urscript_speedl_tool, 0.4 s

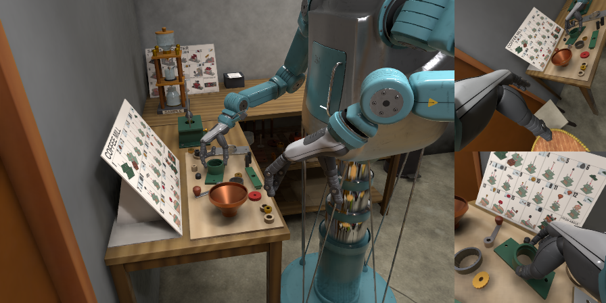R -71 541 976, 8 91 -41, -98 0 -19, 33, tips 15 13 124, 15 78 125, 6 43 68. L 123 347 498, 0 100 0, 93 0 -36, 96, tips 15 12 123, 21 -106 124, 4 -106 125. Base. Camera 588, -2 46 89, 100 5 0

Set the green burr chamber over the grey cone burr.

speedl(in_tool([0.056, 0.002, -0.145, 0.00, 0.00, 0.00]), a=5) # right
rq_move(207) # right
set_thumb([0.000, 0.000, 0.000]) # right
set_index([0.000, 0.000, 0.000]) # right
set_middle([0.000, 0.000, -0.008]) # right
speedl(in_tool([0.000, 0.000, 0.000, 0.00, 0.00, 0.00]), a=5) # left
rq_move(0) # left
set_thumb([0.000, 0.000, 0.000]) # left
set_index([0.000, 0.000, 0.000]) # left
set_middle([0.000, 0.000, 0.000]) # left
set_base([0.000, 0.000, 0.000])
